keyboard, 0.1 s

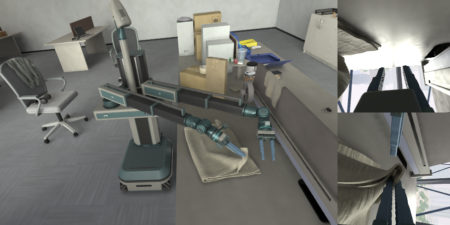R 290 750 743, 72 42 -55, 10 -85 -52, 5. L 414 772 733, -17 50 -85, 98 1 -18, 36. Camera 848, -6 53 85, 99 10 0

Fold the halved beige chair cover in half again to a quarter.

R> f7 s1 i1 j1 x5
